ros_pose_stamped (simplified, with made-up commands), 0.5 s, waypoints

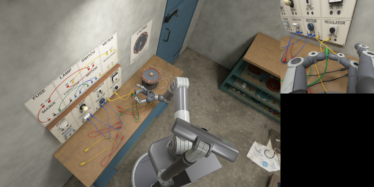R 654 52 963, 51 85 -14, 86 -51 -2, 4, tips 0 -15 159, 30 95 176, 0 12 162, -30 76 183. Base. Camera -119 443 2381, 47 -26 -85, -38 -92 7
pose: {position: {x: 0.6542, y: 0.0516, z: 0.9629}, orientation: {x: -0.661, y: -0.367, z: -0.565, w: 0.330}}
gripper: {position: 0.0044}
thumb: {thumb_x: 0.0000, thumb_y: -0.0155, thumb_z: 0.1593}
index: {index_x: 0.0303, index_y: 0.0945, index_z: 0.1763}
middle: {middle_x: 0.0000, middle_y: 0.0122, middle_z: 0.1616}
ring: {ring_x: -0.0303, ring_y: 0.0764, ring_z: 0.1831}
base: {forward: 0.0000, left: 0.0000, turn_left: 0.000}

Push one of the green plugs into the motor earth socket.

pose: {position: {x: 0.6549, y: 0.0490, z: 0.9628}, orientation: {x: -0.670, y: -0.362, z: -0.567, w: 0.314}}
gripper: {position: 0.0000}
thumb: {thumb_x: 0.0000, thumb_y: 0.0024, thumb_z: 0.1473}
index: {index_x: 0.0303, index_y: 0.0944, index_z: 0.1764}
middle: {middle_x: 0.0000, middle_y: -0.0148, middle_z: 0.1426}
ring: {ring_x: -0.0303, ring_y: 0.0948, ring_z: 0.1758}
base: {forward: -0.0001, left: 0.0000, turn_left: 0.000}
